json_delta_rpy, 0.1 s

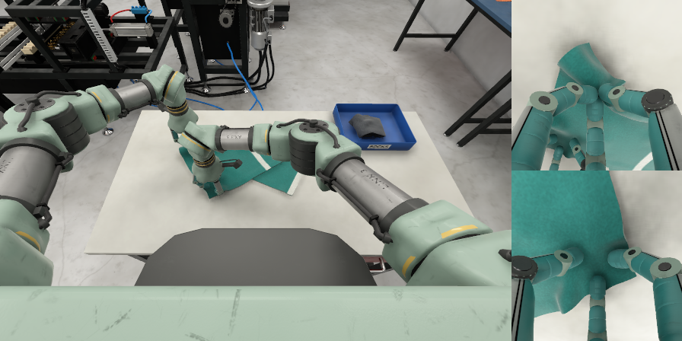R 452 143 855, 1 0 -100, -91 41 -1, 29, tips 0 -24 145, 18 12 145, -18 12 145. L 598 230 905, 0 0 -100, 100 -8 0, 1, tips 0 11 144, 6 -4 143, -4 -5 142. Base. Head 0 57. Camera 96 2 1506, 54 0 -84, 0 -100 0

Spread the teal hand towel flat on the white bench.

{"right": {"position": {"x": 0.3, "y": -0.1, "z": 0.0}, "grip": 0.25, "thumb": {"thumb_x": 0.0, "thumb_y": 8.3, "thumb_z": -2.0}, "index": {"index_x": -10.1, "index_y": -5.3, "index_z": -2.8}, "middle": {"middle_x": 10.7, "middle_y": -5.4, "middle_z": -2.8}}, "left": {"grip": 0.12}}
